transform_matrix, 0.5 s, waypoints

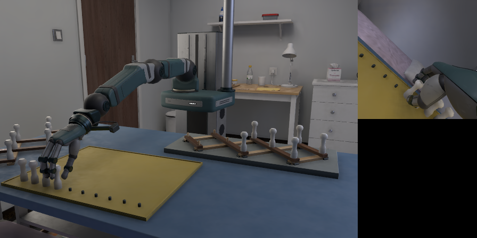R 919 173 823, 40 7 -92, 90 17 40, 33, tips 15 23 124, 24 71 125, 6 71 125. Base. Camera 1348 835 1127, -81 -55 -22, -56 83 -1
matrix: -0.181 0.900 0.396 0.919 0.984 0.166 0.072 0.173 -0.001 0.403 -0.915 0.823; gripper: 0.033; thumb: 0.015 0.023 0.124; index: 0.024 0.071 0.125; middle: 0.006 0.071 0.125
base: 0.000 0.000 0.000

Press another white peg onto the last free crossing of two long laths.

matrix: -0.181 0.900 0.396 0.919 0.984 0.166 0.072 0.173 -0.001 0.402 -0.916 0.824; gripper: 0.017; thumb: 0.015 0.029 0.124; index: 0.024 0.061 0.125; middle: 0.006 0.061 0.125
